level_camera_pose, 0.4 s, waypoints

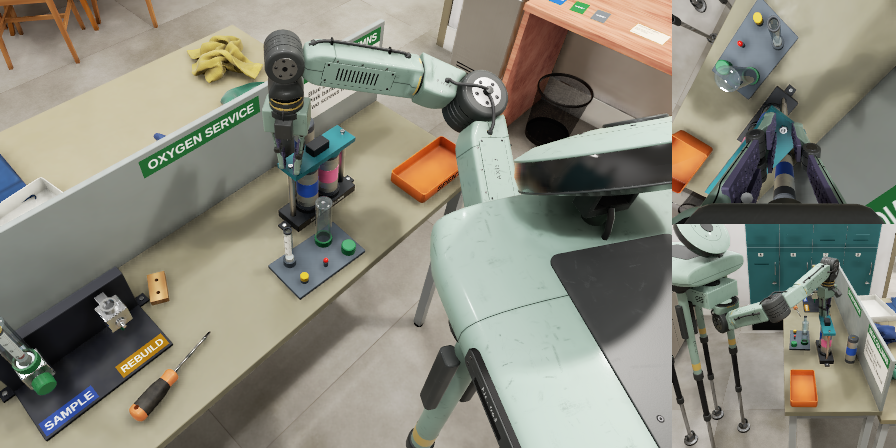R -75 767 788, 0 100 0, -99 0 12, 19. Base. Camera 961, 2 78 63, 100 -3 0
R481692447500600500401500512019 B500500500

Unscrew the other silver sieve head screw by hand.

R481692447500600500450500586019
